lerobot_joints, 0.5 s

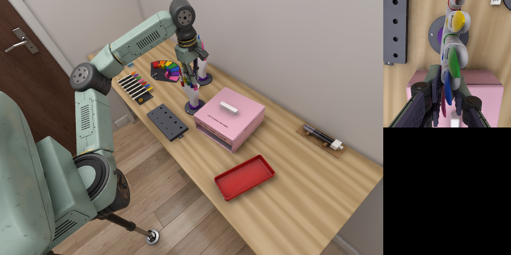R joints -70 107 73 88 73 106 60, 703 210 983, 0 0 -100, 99 12 0, 14. Torso joints 583. Base. Camera 360 -337 1495, 28 55 -79, 78 -61 -15
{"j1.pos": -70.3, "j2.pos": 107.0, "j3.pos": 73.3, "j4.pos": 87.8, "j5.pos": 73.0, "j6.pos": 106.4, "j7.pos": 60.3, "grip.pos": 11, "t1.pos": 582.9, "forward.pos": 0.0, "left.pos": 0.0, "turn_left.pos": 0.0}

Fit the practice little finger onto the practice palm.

{"j1.pos": -70.6, "j2.pos": 106.0, "j3.pos": 74.2, "j4.pos": 89.0, "j5.pos": 73.8, "j6.pos": 105.3, "j7.pos": 59.9, "grip.pos": 0, "t1.pos": 582.8, "forward.pos": 0.0, "left.pos": 0.1, "turn_left.pos": 0.0}
